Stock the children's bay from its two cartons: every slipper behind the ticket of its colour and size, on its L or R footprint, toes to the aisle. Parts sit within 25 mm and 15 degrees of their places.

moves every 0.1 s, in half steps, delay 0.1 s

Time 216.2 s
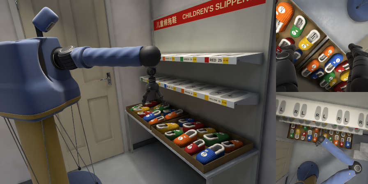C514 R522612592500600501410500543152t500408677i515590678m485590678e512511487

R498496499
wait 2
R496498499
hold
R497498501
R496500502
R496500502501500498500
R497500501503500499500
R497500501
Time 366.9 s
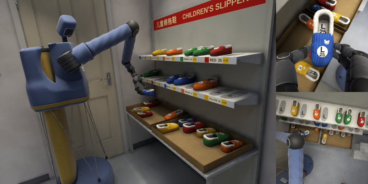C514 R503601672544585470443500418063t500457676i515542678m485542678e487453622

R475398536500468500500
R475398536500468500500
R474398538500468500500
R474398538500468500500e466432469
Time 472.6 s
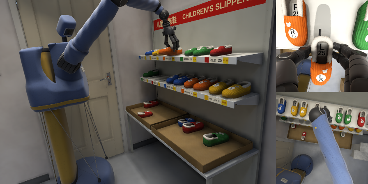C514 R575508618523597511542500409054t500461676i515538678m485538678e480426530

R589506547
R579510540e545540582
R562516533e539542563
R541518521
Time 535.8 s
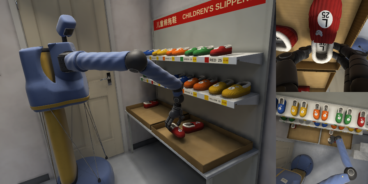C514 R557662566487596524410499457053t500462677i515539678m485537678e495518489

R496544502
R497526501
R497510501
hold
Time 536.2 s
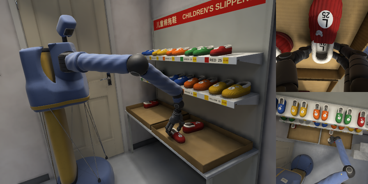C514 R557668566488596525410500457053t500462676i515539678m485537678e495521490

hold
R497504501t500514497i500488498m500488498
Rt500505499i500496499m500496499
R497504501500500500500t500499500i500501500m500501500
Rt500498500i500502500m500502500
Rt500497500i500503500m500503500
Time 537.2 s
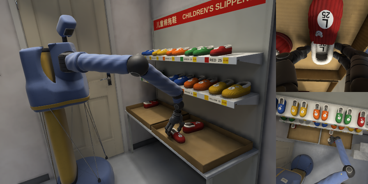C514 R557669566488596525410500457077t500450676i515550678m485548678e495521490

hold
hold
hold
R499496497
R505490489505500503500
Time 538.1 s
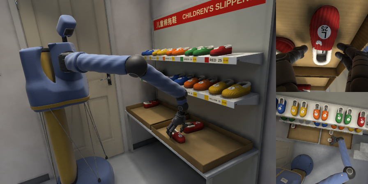C514 R561667557482591536409499458086t500445676i515554678m485554678e493523486

R524520448522500510500
R516522463515500506500
R509514477511500502500
R502506489
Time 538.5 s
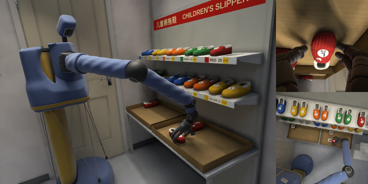C514 R566672549477585548410500457086t500445676i515554678m485554678e493530488

hold
R497500501
hold
hold
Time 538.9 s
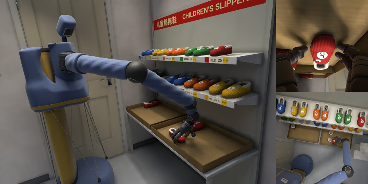C514 R566672548477584548409499458086t500445676i515554678m485554678e493530488

Rt500505500i500496500m500496500
Rt500513500i500488500m500488500
Rm500488500
Rt500512500i500488500m500488500
Rt500498500i500488500m500493500
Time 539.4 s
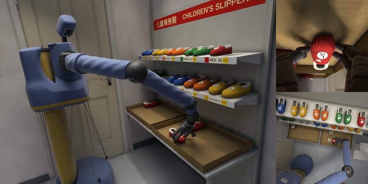C514 R566672548477585548409499458068t500456677i515548678m485544678e493530488

Ri500488500m500501500
Ri500488500
Ri500488500
Rt500503500i500498500m500497500
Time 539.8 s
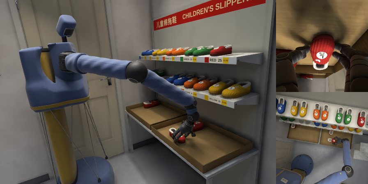C514 R566671548476585548409499457069t500452676i515543678m485545678e493530489

Rt500511499i500494499m500491499
Rt500518497i500489498m500486498
Rt500518496i500486497m500486497
R498498503t500518496i500483497m500484497
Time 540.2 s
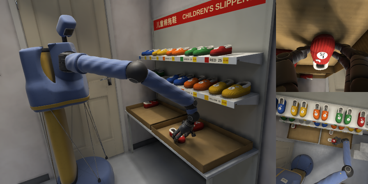C514 R566672548477585548410499457064t500456676i515543678m485542678e494530489

R498488503
R498472503
R498448503
R496430502
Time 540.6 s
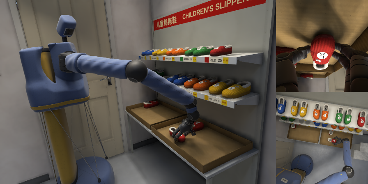C514 R566667548477585548410500457063t500456676i515543678m485542678e492527486

R498420503
R496424502e497462491
R497442501e502472497
R499462502e504484505
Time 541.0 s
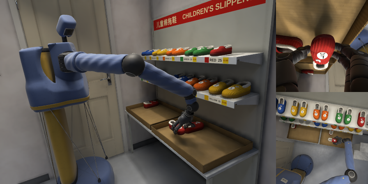C514 R565652548478585548409500458063t500456676i515543678m485542678e490518481

R499480502
hold
hold
hold
hold
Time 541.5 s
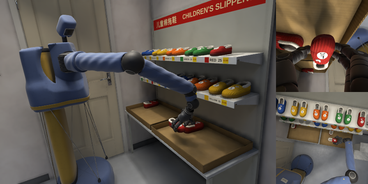C514 R566650548477585548410500457063t500456676i515543678m485542678e490516481

hold
R496494502
hold
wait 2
R500482493500506500500
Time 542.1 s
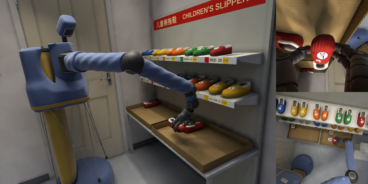C514 R565649549477585548410500457063t500456676i515543678m485542678e489516481

R503462485500512500500
R507434473500520500500
R507414466500526500500
R508402460500530500500
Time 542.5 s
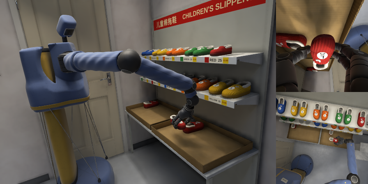C514 R567637543484585551404500471063t500456676i515543678m485542678e482512471

R511398459500532500500
R512396457501532503500
R512396457501532503500e456474455
R512396457500532500500
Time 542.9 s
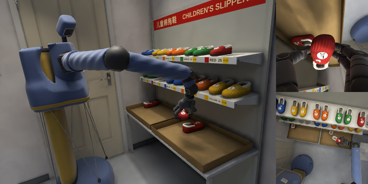C514 R570615534497585553400499495063t500456676i515543678m485542678e470507458

R511396456500530500500
R511396456500530500500
R511396459500532500500
R511396459500532500500
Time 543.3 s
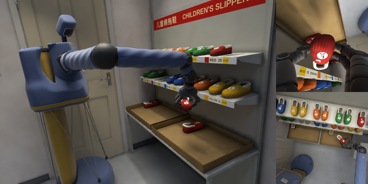C514 R573593523510585552402500519063t500456676i515543678m485542678e458504449

R513396460500532500500
R513396460500532500500e474484485
R511396459500532500500e476482486
R511396459500530500500e482484490
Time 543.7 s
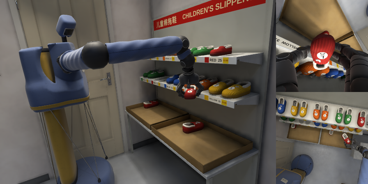C514 R577571514522585548409500542063t500456676i515543678m485542678e450501444

R511396459499530502500
R512394457499532502500
R513394460500532500500
R513396460500532500500
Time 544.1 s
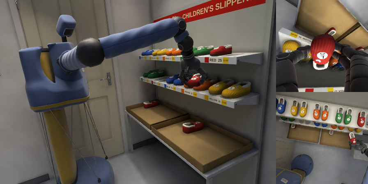C514 R580549504533585542422499562063t500456676i515543678m485542678e447498443

R513396460498532499500
R513394460498532499500e506468509
R512398462499532502500e506462512
R510410468499528502500
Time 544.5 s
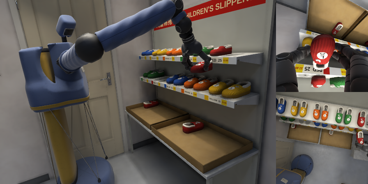C514 R583528495542584534439499579063t500456676i515543678m485542678e448491444

R508426474497522501500
R510436478498520499500e511470512
R525440485498520499500e515456520
R542446500498518499500e523436533
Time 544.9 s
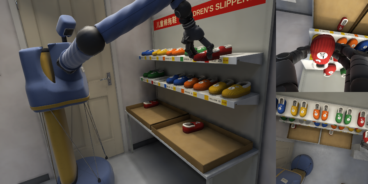C514 R587514489546585526452499588063t500456676i515543678m485542678e450484447

R565466518498512499500e538428548
R585484535
R597500545498502499500
R600508549
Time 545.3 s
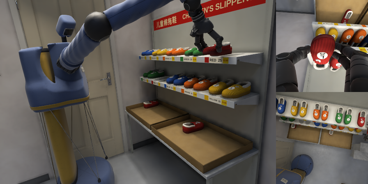C514 R604510495547585523457499590063t500456676i515543678m485542678e461470460

R599508551
R595506549e582480596
R586508545e575488593
R570514539e565502581
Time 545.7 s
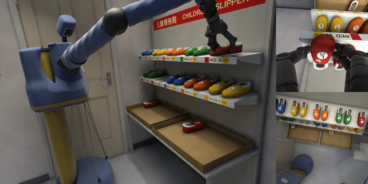C514 R625512504547585523457498590063t500456676i515543678m485542678e478465479

R547518527e545508558
R526518515e528512534
R508510506e516514516
Re513514509
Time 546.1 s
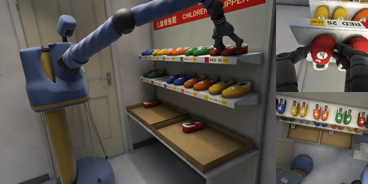C514 R633515508547585524457499591063t500456676i515542678m485542678e483465487

hold
hold
hold
Rt500515498i500487499m500487498
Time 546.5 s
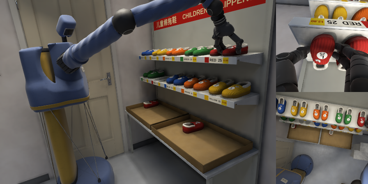C514 R633515508548585524457498590063t500456676i515542677m485542678e484465487

R498504503t500506499i500495499m500494499
Rt500499500i500501500m500501500
Rt500499500i500502500m500502500
Rt500498500i500504500m500504500
hold
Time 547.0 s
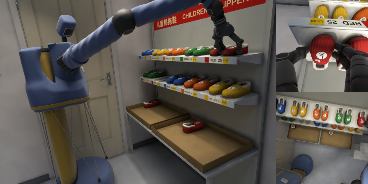C514 R633515508548585524458499591068t500453676i515543677m485544678e484465487

Ri500504501
Ri500504501
Ri500505501
R496490502
R493472503i500506502
R481452506i500502501
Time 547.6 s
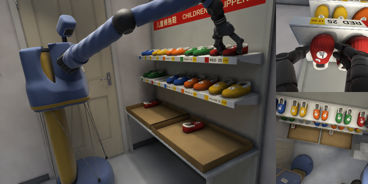C514 R633513508548585523458499591072t500452676i515547678m485546678e484464488

R466442511m500501500
R442454524i500498500
R418476538
R406490545
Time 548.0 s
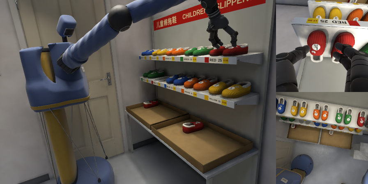C514 R622504513549584523458500591072t500452676i515547678m485546678e476462478

R400496550e451518434
R399496552e454516444
R398496553
R398496553
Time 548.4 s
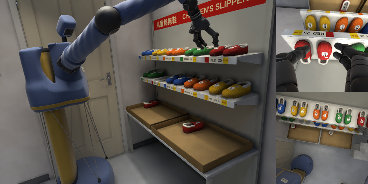C514 R601504523549584522458500591072t500452676i515547678m485546678e464466464

R397496551
R397496551
R398496553e470512470
R401502556499494504500e465492476
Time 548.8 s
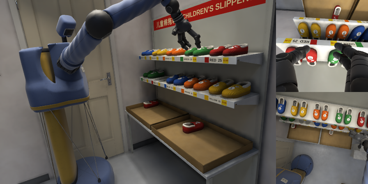C514 R579503533549584522458500591072t500452676i515547678m485546678e456470456

R405510561499490504500e462478481
R416528566499482509500e478488490
R430544570498474511500e498500499
R448560576496468512500e515502510
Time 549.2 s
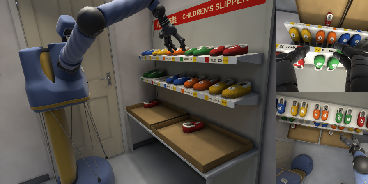C514 R562509547543586526448501585072t500452676i515547678m485546678e451467453

R459568576494464513500
R464570577492462512500
R462570576492462512500
R462568576493462510500
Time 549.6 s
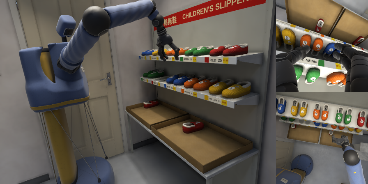C514 R554525563529591530427501569072t500452676i515547678m485546678e458466458

R462568576492462509500e540492537
R462568576490464508500e543486544
R464568577490464508500e546490549
R464570577490462508500e549492553
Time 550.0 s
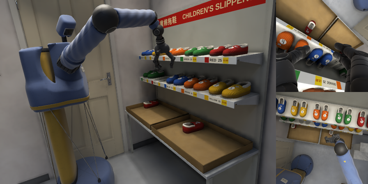C514 R546540579515595529411500546072t500452676i515547678m485546678e467463468

R462568576491462506500
R463566574489464505500
R463568574489464502500
R463566574489464502500
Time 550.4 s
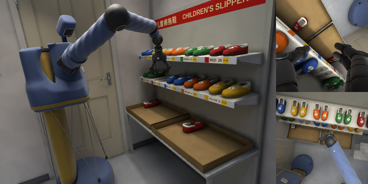C514 R538556595505597523402500520072t500452676i515547678m485546678e479461483

R463564572489466502500
R466562571490466500500
R464564573490466500500
R462568576488464499500
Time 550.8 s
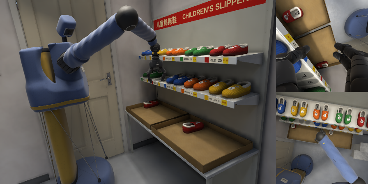C514 R531571611498599515400499494072t500452676i515547678m485546678e490461501

R461568578489464498500
R462568576489464498500e545508604
R462568576488464496500e542506609
R461568575489464495500e538514614
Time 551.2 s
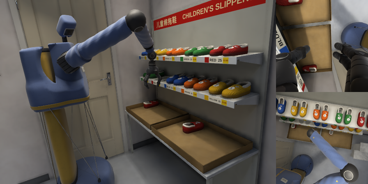C514 R523587627497600505406499467072t500452676i515547678m485546678e500462525

R461566575490464493500e534520613
R461566575490464493500e530522615
R462568576490464493500e525526619
R462570576490464493500e520530618
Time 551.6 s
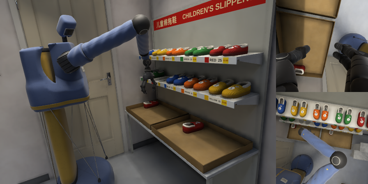C514 R516602643501600496418499443072t500452676i515547678m485546678e507465551

R461568575491464492500e515532620
R461566575492462490500e508532619
R461568575492462490500e502536620
R467566577494464491500e497538617
